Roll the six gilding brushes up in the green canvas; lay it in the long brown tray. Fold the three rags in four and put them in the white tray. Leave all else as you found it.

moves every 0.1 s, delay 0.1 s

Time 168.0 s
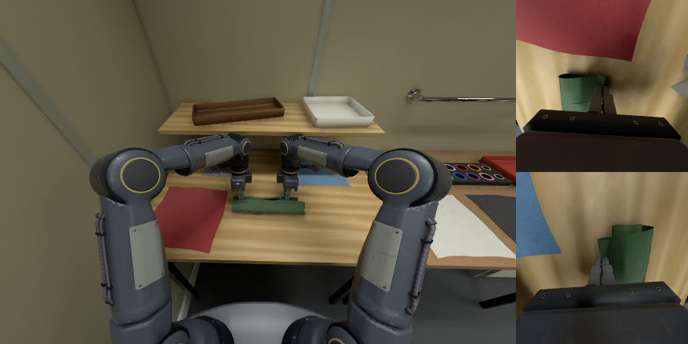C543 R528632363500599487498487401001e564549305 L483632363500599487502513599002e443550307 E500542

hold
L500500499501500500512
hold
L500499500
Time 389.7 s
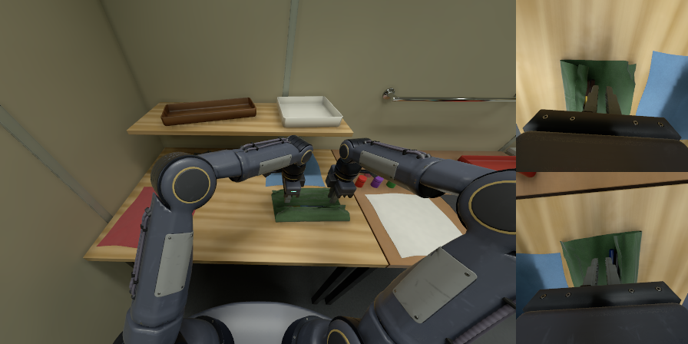C542 R566627351500600505500505400013e575540275 L524627352499600505500495600013e463552302 E500542

R499499501 L500499501
hold
hold
hold
R499496499499500500500 L498498500
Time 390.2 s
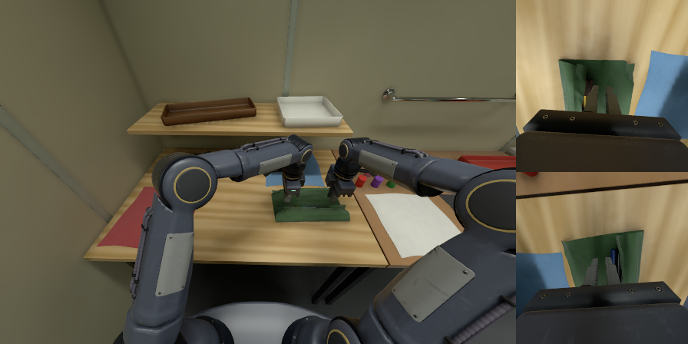C542 R566627352500600505500505400013e575540276 L524627352499600505500495600013e464552302 E500542

R498493499 L497496501499500499500
R496489499498500500500 L495493503
R493487497497500500500 L494491504498500500500
R491489496497500500500 L493491505498500500500
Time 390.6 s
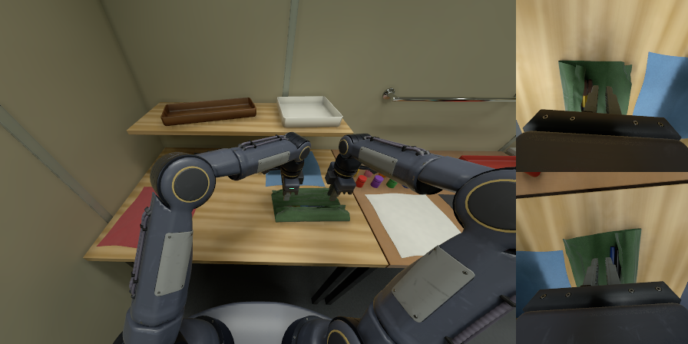C542 R565623352500600502500502400013e574540276 L523625354500600503500497600013e463552303 E500542

R491493495498500500500 L494494505498500500500
R493496496 L496496503
hold
hold
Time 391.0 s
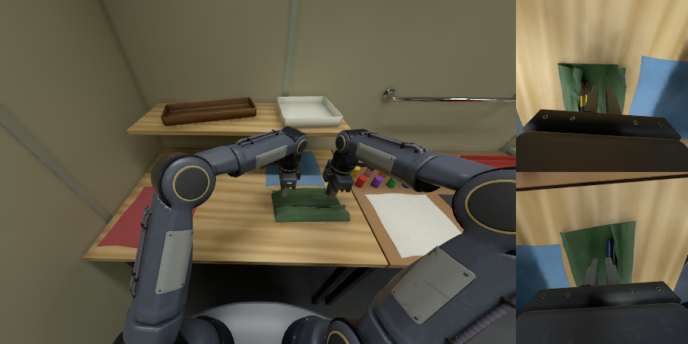C542 R562621350500600500500500400013e574540276 L521623355500600501500499600013e462553304 E500542

hold
R491499494500500500540 L496499503499500500509
R483498489500500500540 L494498506
R477498485500500500540 L492498507
R476498484500500500540 L492499507
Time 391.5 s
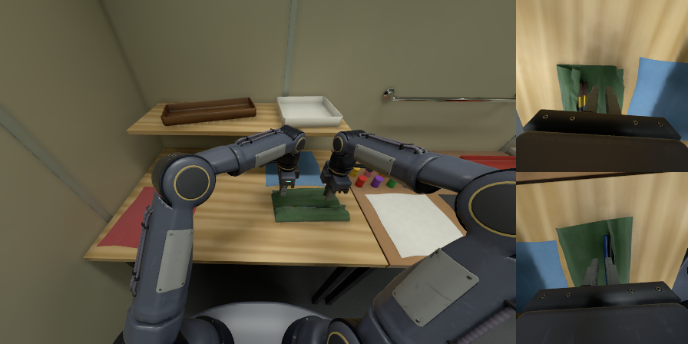C542 R558621348500600500500500400013e573539273 L520623357500600500500500600013e462554305 E500542

R478499485500500500540 L492500508
R482499487500500500540 L492500507
R487501489500500500529 L493500507
R490504492 L493499507
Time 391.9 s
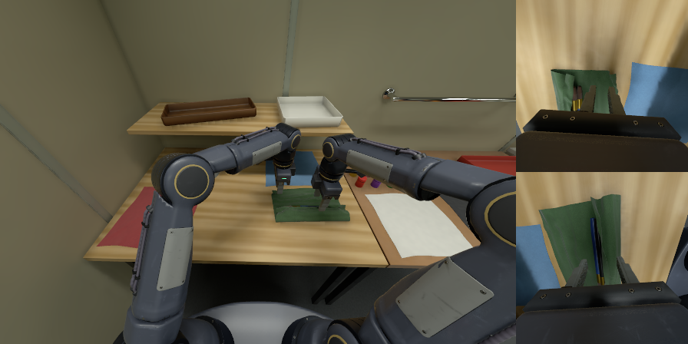C542 R549621342500600500500500400068e572538270 L517623360500600500500500600022e461555306 E500542

R494507496 L494500506
R496508497 L495500505
R498506497 L496500503
R498504498
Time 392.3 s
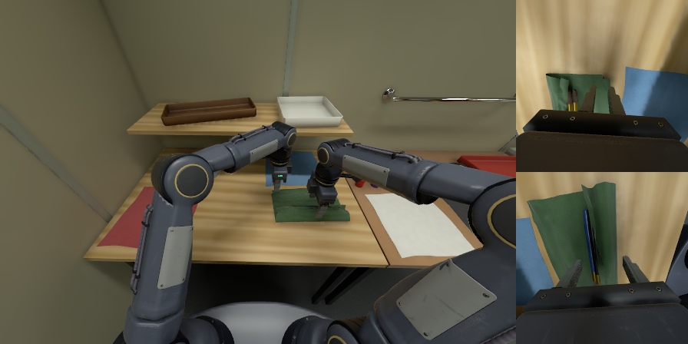C542 R547624340500600500500500400076e572538271 L514623363500600500500500600022e460556307 E500542

hold
hold
hold
R500501499 L499499500
R500503499
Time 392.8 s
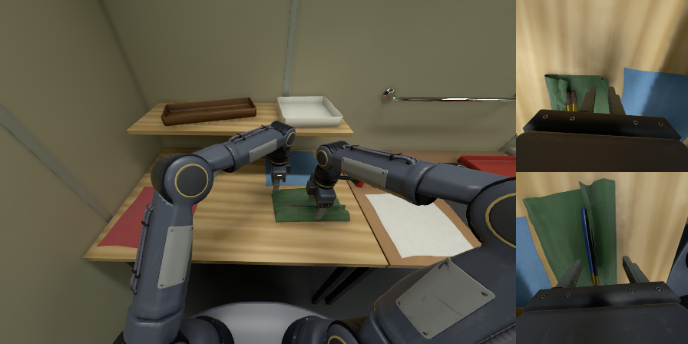C542 R547625340500600500500500400076e572538271 L514623363500600500500500600022e460556307 E500542

R500506499
R499508499
R499509499
R499510499
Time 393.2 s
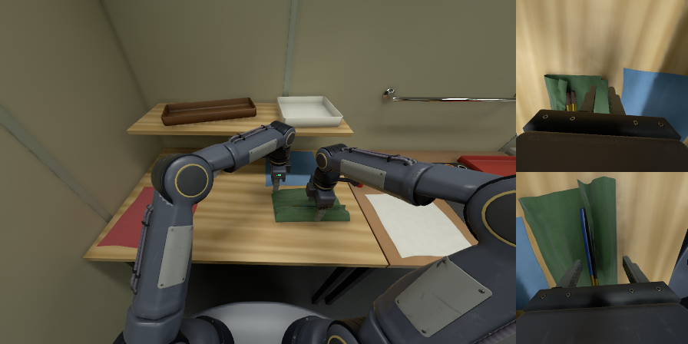C542 R547628340500600500500500400076e572538272 L514623364500600500500500600022e460556307 E500542

R500510499
R500509499
R499507499
R499505499
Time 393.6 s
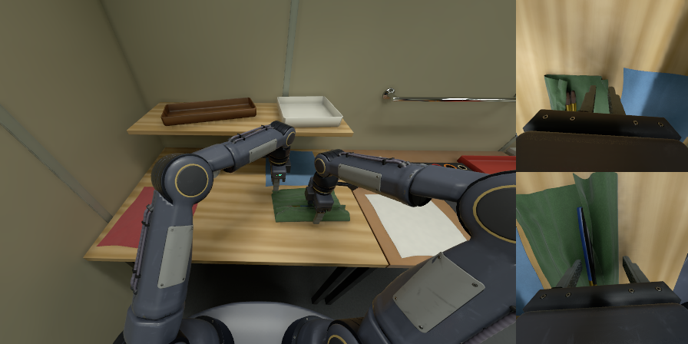C542 R547633340500600500500500400076e572539274 L514623364500600500500500600022e460556307 E500542

R500503499
R500502499
hold
hold
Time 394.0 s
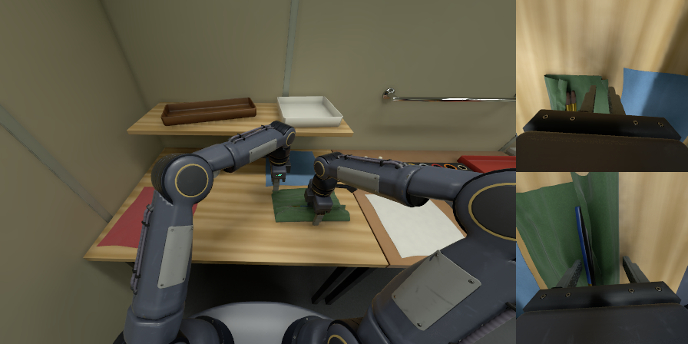C542 R547634340500600500500500400076e572539275 L514623364500600500500500600022e460556307 E500542

hold
R499499499500500500497
hold
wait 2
R499499499500500500497
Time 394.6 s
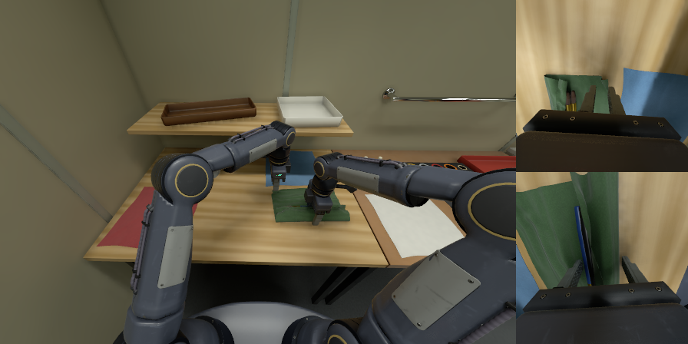C542 R547634340500600500500500400073e572539275 L514623364500600500500500600022e460556307 E500542

hold
R500499499500500500497
hold
R500499499500500499497
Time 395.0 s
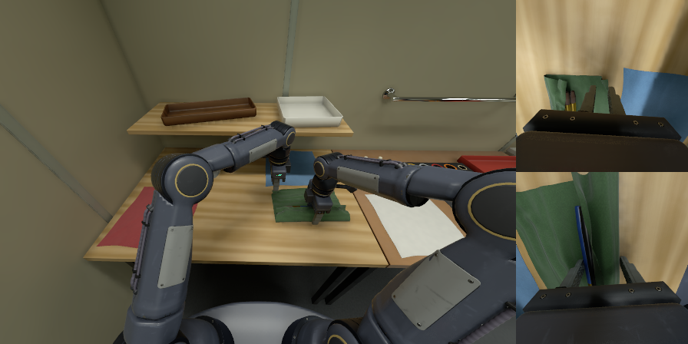C542 R547634340500600500500500400067e572539275 L514623364500600500500500600022e460556307 E500542

hold
R499499500500500500497
hold
R499500499500500500497
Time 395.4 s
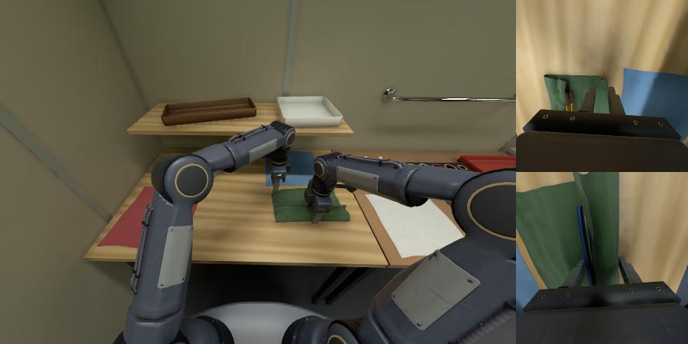C542 R547634340500600500500500400061e572539275 L514623364500600500500500600022e460556307 E500542

hold
hold
R500499498
hold
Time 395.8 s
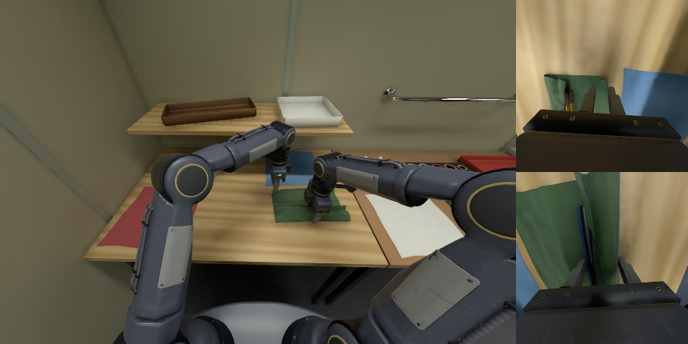C542 R547634340500600500500500400059e572539275 L514623364500600500500500600022e460556307 E500542

hold
R499499499
R499499498
hold
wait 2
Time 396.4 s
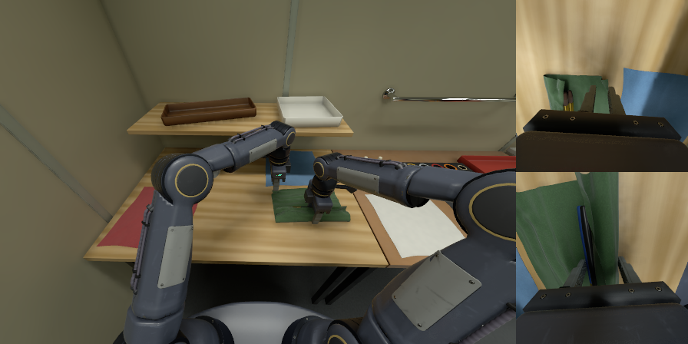C542 R547634339500600500500500400058e572539274 L514623364500600500500500600022e460556307 E500542

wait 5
R500499499500500500497
R500499499500500500496
hold
hold
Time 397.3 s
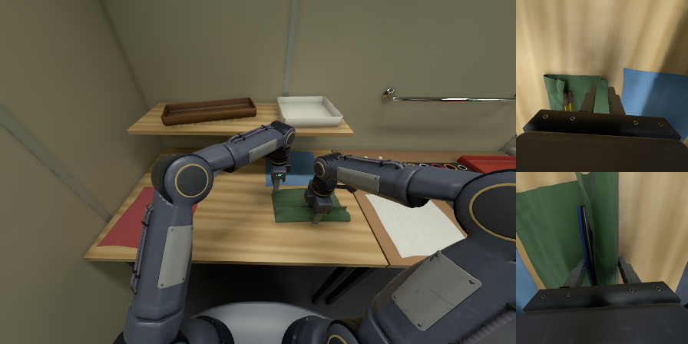C542 R547634339500600499500499400057e572539274 L514623364500600500500500600022e460556307 E500542

R499500500501500500496 L500500499
hold
hold
L499499499
R499499499500500500508
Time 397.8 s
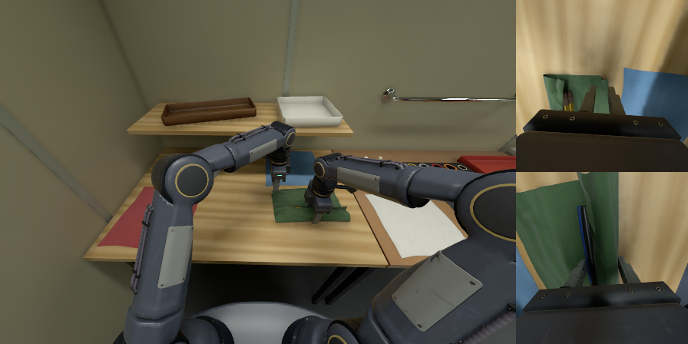C542 R547634339500600500500500400057e572539274 L514623364500600500500500600022e460556307 E500542

hold
hold
R500499498
hold
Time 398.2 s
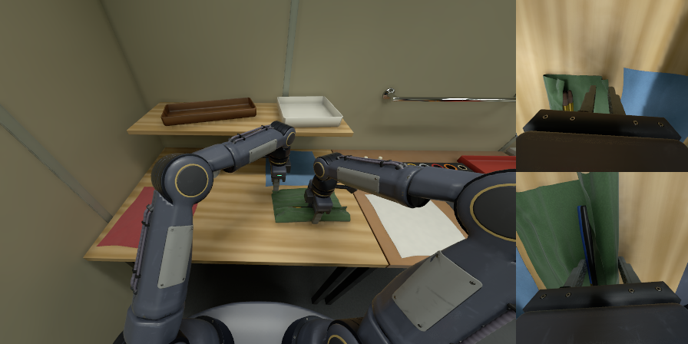C542 R547634339500600500500500400057e572539274 L514623364500600500500500600022e460556307 E500542

R500499496
R499500495
R499500494
R499499494
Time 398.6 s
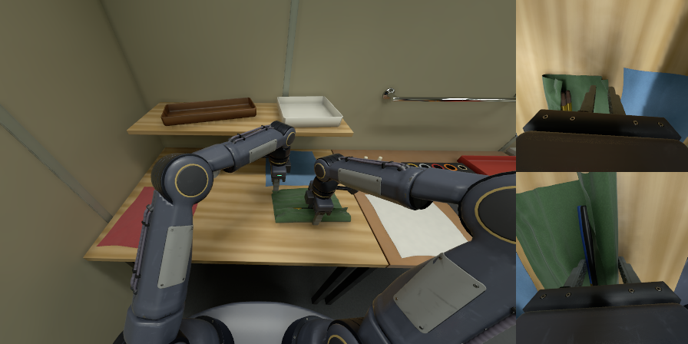C542 R547634337500600500500500400057e572538273 L514623364500600500500500600022e460556307 E500542

R499499494
R500499494
R500499494
R500499494
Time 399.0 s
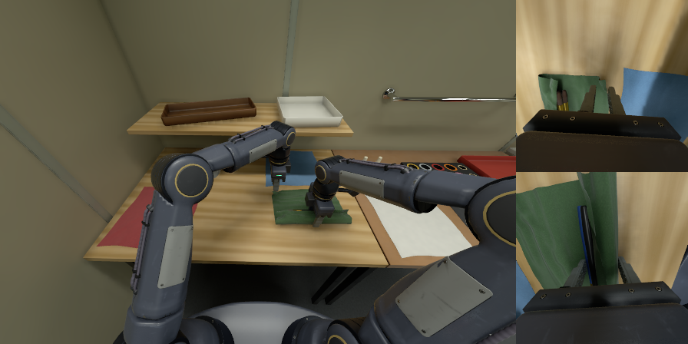C542 R547634335500600500500500400057e573538271 L514623364500600500500500600022e460556307 E500542

R499499495
R499499495
R499499496
R499499496
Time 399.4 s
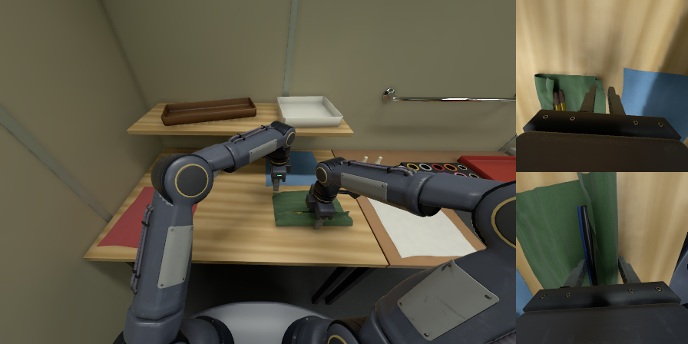C542 R547634333500600500500500400057e573538270 L514623364500600500500500600022e460556307 E500542

hold
R500500498
hold
R500499499
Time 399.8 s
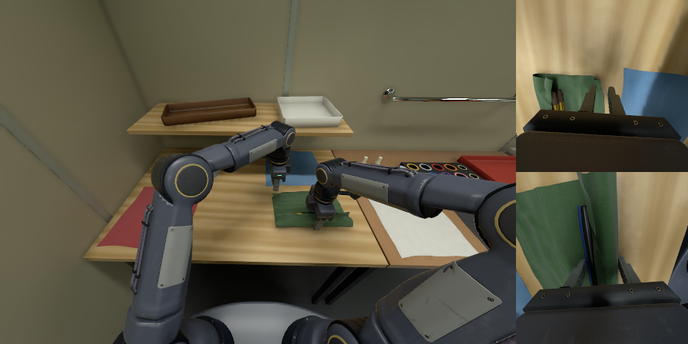C542 R547634333500600500500500400057e573537269 L514623364500600500500500600022e460556307 E500542

hold
hold
R499499499500500500510
hold
hold
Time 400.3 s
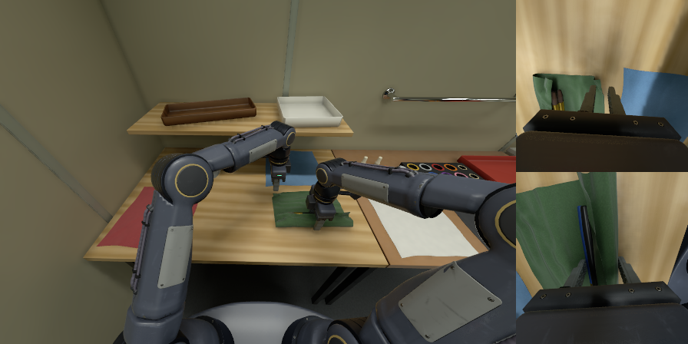C542 R547634333500600500500500400057e573537269 L514623364500600500500500600022e460556307 E500542

hold
hold
hold
hold
R500497499
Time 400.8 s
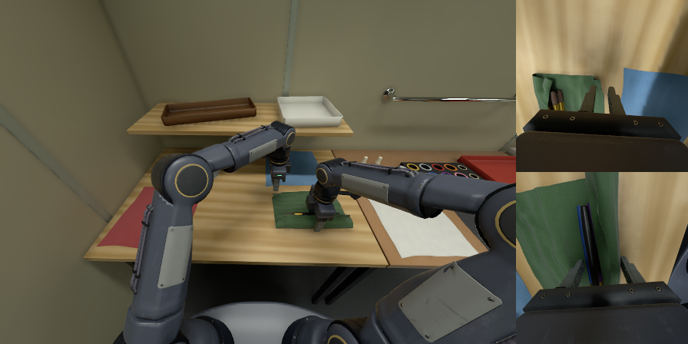C542 R547634333500600500500500400067e573537269 L514623364500600500500500600022e460556307 E500542

R500494499
R499490499
R499488499
R499487499
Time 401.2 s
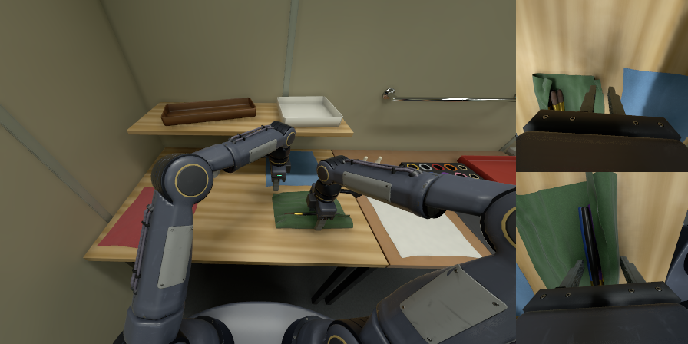C542 R547631333500600500500500400067e573537268 L514623364500600500500500600022e460556307 E500542

R499486500
R499487500
R500489499
R500490499
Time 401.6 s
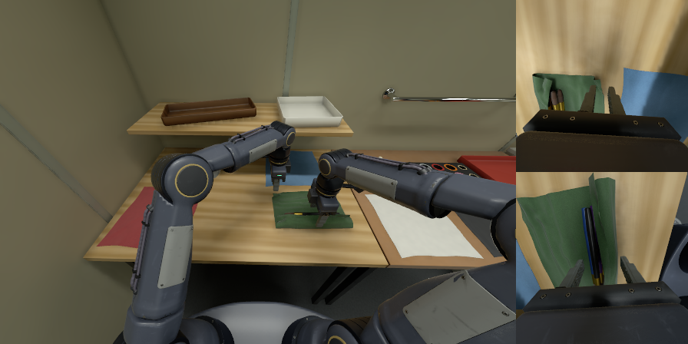C542 R547626333500600500500500400067e573537265 L514623364500600500500500600022e460556307 E500542

R501490501
R505491505
R511492510
R516493516
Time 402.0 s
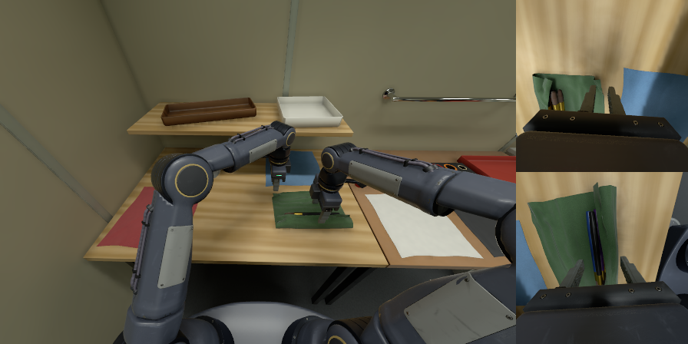C542 R550622335500600500500500400067e573537265 L514623364500600500500500600022e460556307 E500542

R517495518
R511497512
hold
hold
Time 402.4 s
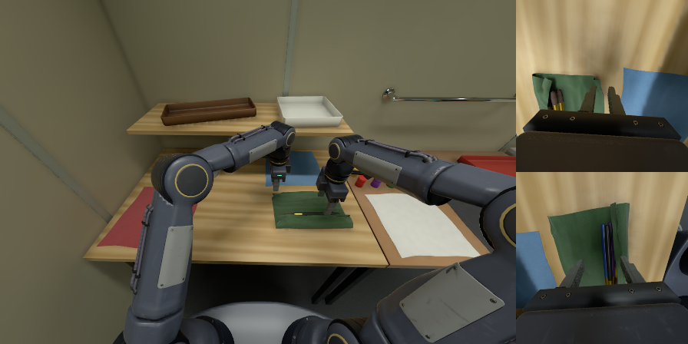C542 R554621340500600500500500400067e574537268 L514623364500600500500500600022e460556307 E500542

hold
R505499508500500500495
R511500517
R513501521
R513502523 L500500499
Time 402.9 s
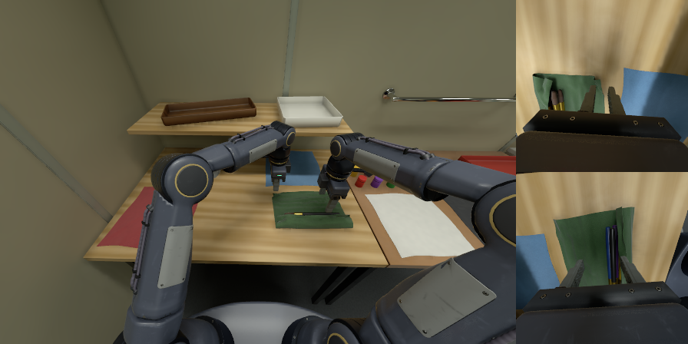C542 R558621345500600500500500400067e574539273 L514623364500600500500500600022e460556307 E500542

R513502524501500499495 L503501499
R511503523 L507502498
R509504521500500500495 L511504497
R507505518 L514506497
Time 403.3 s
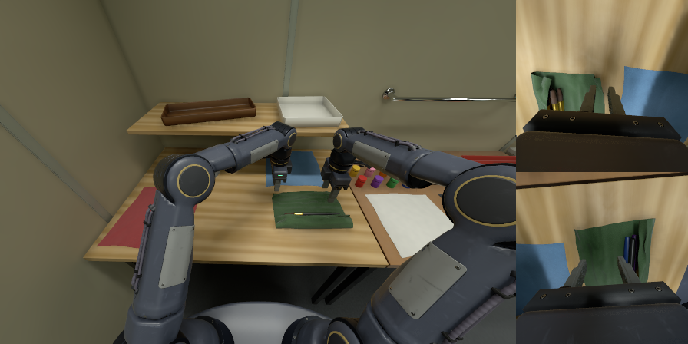C542 R563622355500600500500500400052e573542282 L516624363500600500500500600022e462557308 E500542

R504506514500500500495e496506515 L515507498
R502508511 L515508498
R501510509501500500495 L511507498
R501513508 L508507498
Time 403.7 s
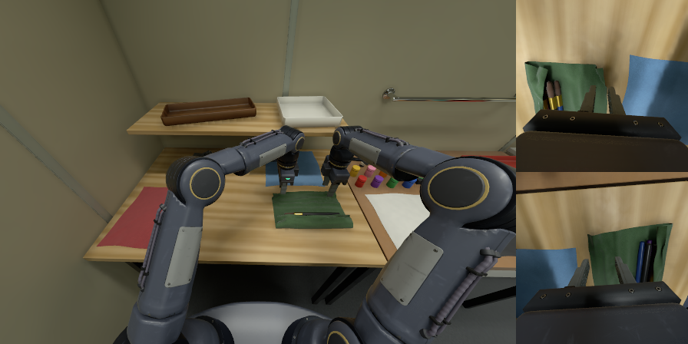C542 R565626362500600499500499400042e572545287 L523628363500600500500500600022e467559309 E500542

R500512505501500499495 L504507499
R499511502 L501507499
R499509499500500500495 L499507499
R499508499 L499507499
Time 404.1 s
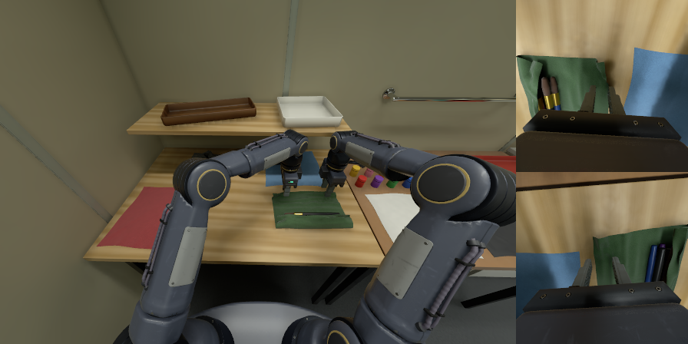C542 R565631364500600500500500400032e572546290 L524631362500600500500500600022e468561309 E500542

R499507499500500500495 L499507499
R500506499 L499506499
R500504499500500500495 L499505499
R499502499 L499504499
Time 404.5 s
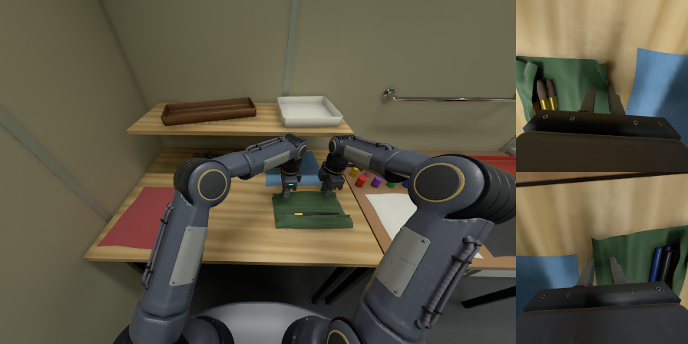C542 R565634364500600500500500400022e573547291 L525634362500600500500500600022e468561310 E500542

R499501499500500500497 L499502499
L499501499500500500497
L499501499500500500509
hold
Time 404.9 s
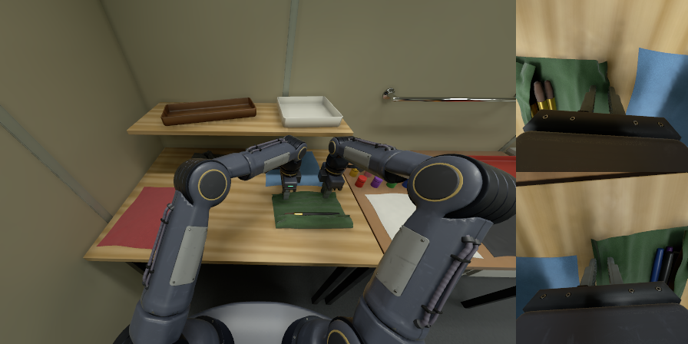C542 R565635364500600500500500400019e573547291 L525635362500600500500500600022e468561310 E500542

hold
hold
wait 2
R499500499500500500497 L499501499500500500497
hold
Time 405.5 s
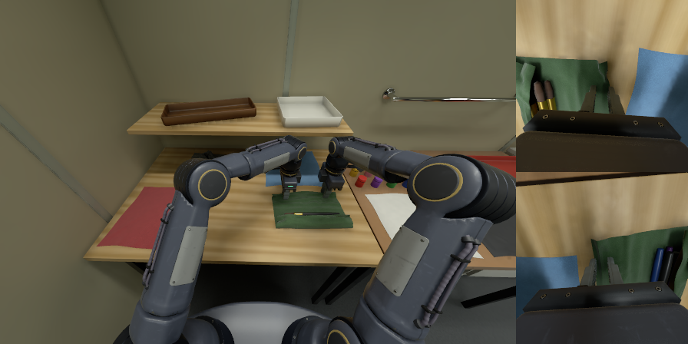C542 R565635364500600500500500400019e573547291 L525635362500600500500500600021e468561310 E500542

hold
R499500499500500500497
L499501499499500500497
R500500499500500500497
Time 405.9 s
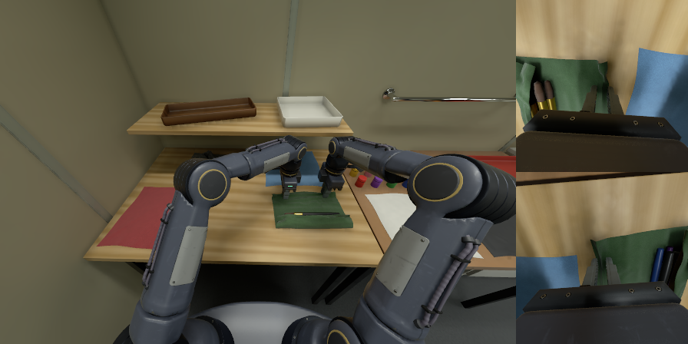C542 R565635364500600500500500400014e573547291 L525635362500600500500500600015e468561310 E500542

L499501499500500500497
R499500499500500500497
L499501499500500500497
R499500499500500500497
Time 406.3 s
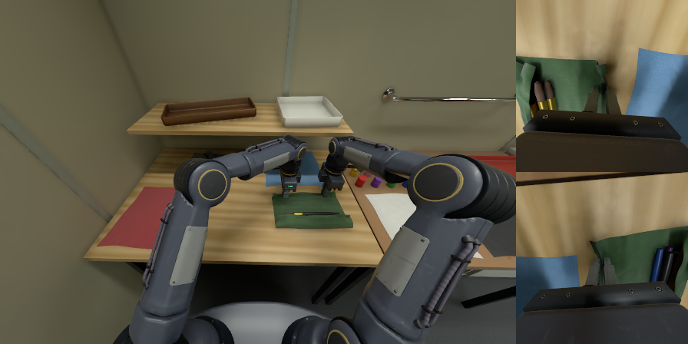C542 R565635364500600500500500400007e573547291 L524635363500600500500500600009e468561310 E500542

L499501499500500500497
hold
L500501499500500500497
hold
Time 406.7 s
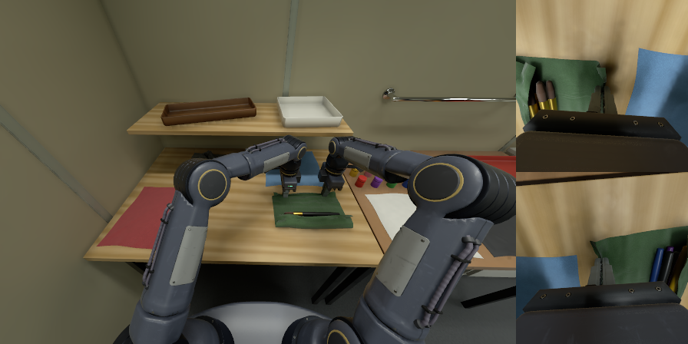C542 R565635364500600500500500400002e573547291 L525635363500600500500500600002e468561310 E500542

hold
L499501499
hold
L499501499500500500507
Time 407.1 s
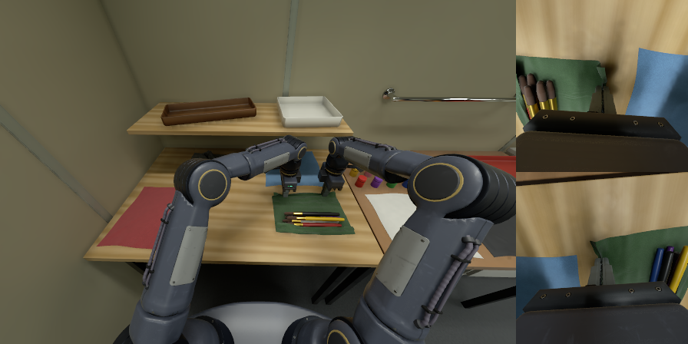C542 R565635364500600500500500400002e573547291 L525635363500600500500500600002e468561310 E500542

hold
hold
hold
hold
hold
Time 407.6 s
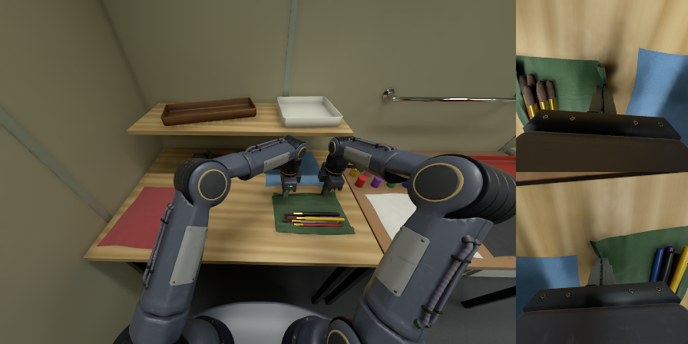C542 R565635364500600500500500400002e573547291 L525635363500600500500500600002e468561310 E500542

hold
R500499499500500499513 L499500499500500500513
R500498499 L499498499
R499497499500500500500
L500497499
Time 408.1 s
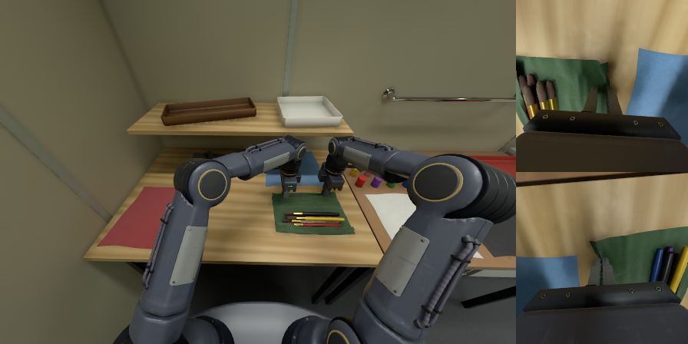C542 R565635364500600500500500400002e572547291 L524635363500600500500500600015e468561310 E500542

R499497499
hold
hold
hold
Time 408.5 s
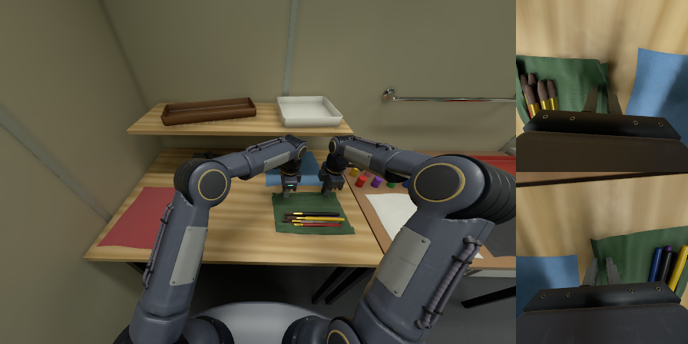C542 R565634364500600500500500400015e572547291 L525634362500600500500500600015e468561310 E500542

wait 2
R499497499 L499497499
R499495499 L499495499
R499491499 L499492499
R500489499 L499490499
R499488499 L499488498
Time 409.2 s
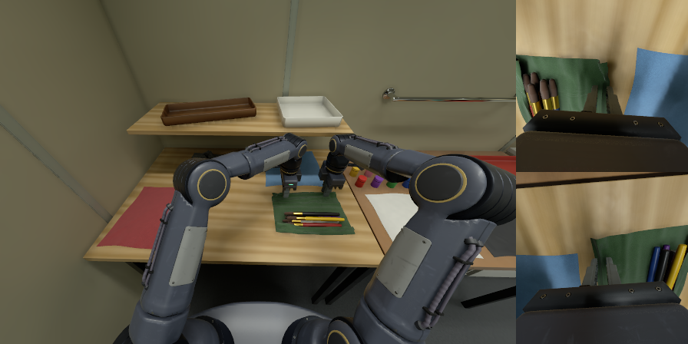C542 R565632364500600500500500400015e572546290 L524632362500600500500500600015e468560309 E500542

R499488498 L499487498
R499487497 L499488497
R498488496 L498489496
R498493497 L498493497
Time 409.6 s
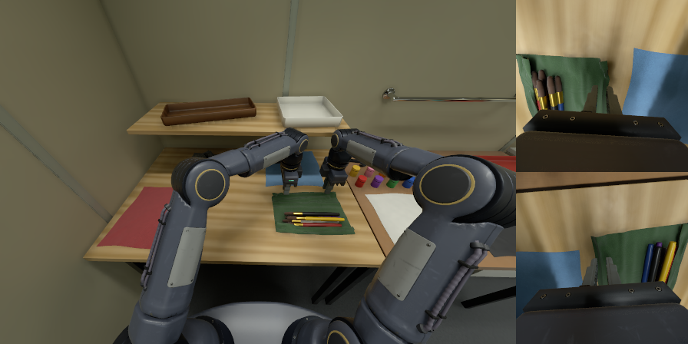C542 R565627363500600500500500400015e572545288 L524627362500600500500500600015e467559308 E500542

hold
hold
R499499499 L499499499
hold
R497496495500500500540 L496496496500500500540
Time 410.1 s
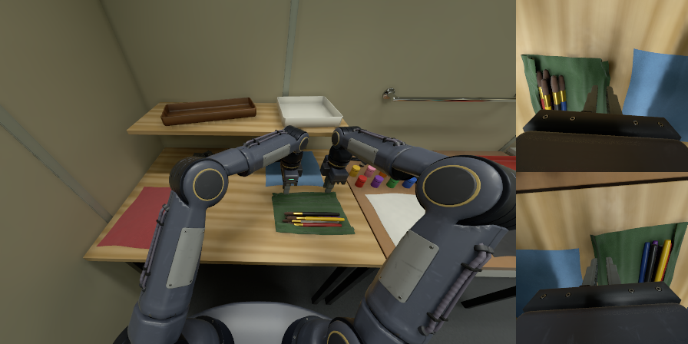C542 R565626362500600500500500400015e572545287 L524626361500600500500500600015e467559308 E500542

R494491488500500500540 L492492490500500500540
R491488482500500500540 L487489484500500500540
R488488478500500500540 L485488481500500500540
R487491478500500500540 L485491480500500500540
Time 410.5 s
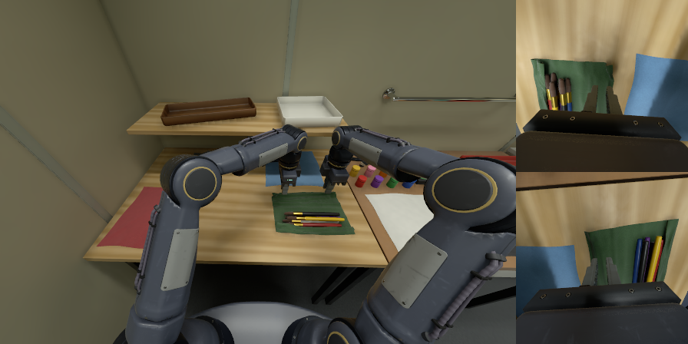C542 R562622357500600500500500400015e572542281 L520623357500600500500500600027e462553304 E500542

R487494479500500500540 L487494480500500500540
R489498481500500500540 L490497480500500500531
R489499482500500500539 L492498480
R488499482 L493499479
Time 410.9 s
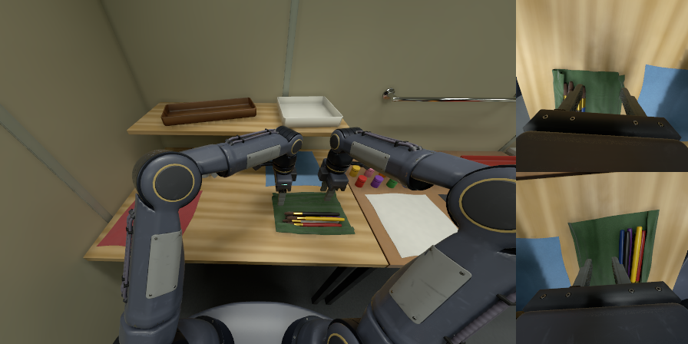C542 R558621350500600500500500400043e572539276 L516621350500600500500500600077e457549300 E500542

R488500483 L494499480
R488501484 L494499479
R488501484 L495499478
R487502484 L496499477
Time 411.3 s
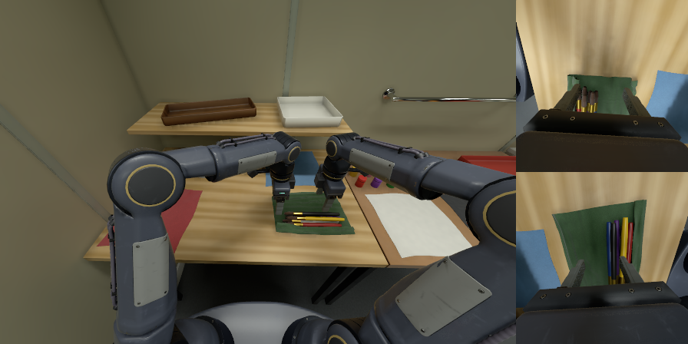C542 R552621342500600500500500400067e572537270 L513621340500600500500500600080e452544293 E500542

R488502485 L497499478
R489502487 L497500481
R491503489 L498500484
R493502492 L499499488
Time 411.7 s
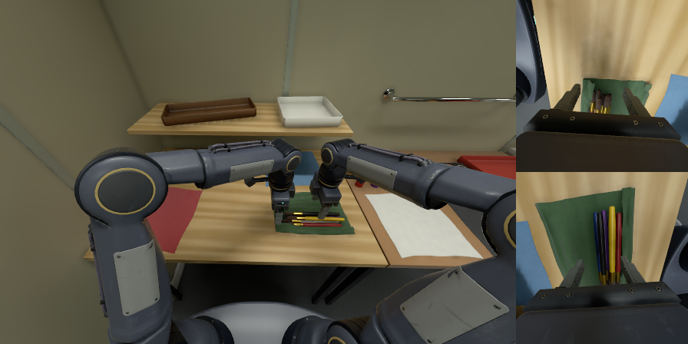C542 R548622336500600500500500400067e572537267 L512621332500600500500500600080e449541289 E500542

R495501494 L499499492
R497500496 L500499495
hold
hold
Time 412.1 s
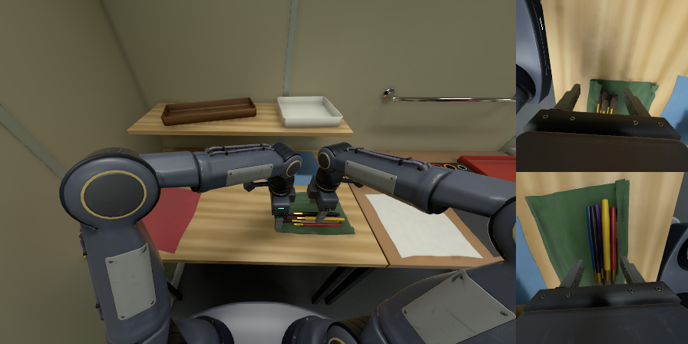C542 R546623334500600500500500400067e572537266 L512621329500600500500500600080e449540288 E500542

L499500499
hold
R499501499500500500497
R499504499
R500507498
R500510497
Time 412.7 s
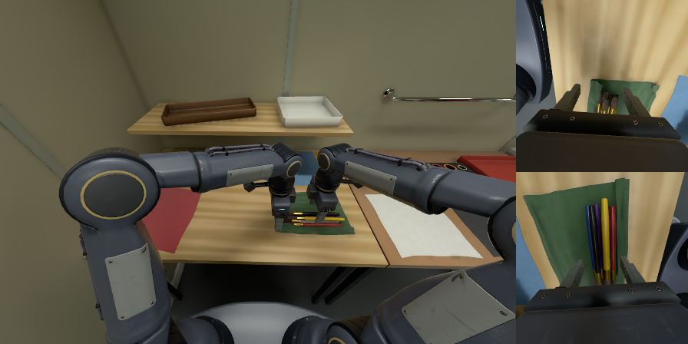C542 R546624334500600500500500400065e572537267 L512621329500600500500500600080e449540288 E500542

R500512497500501500500
R499512498
R499510499
R500509499
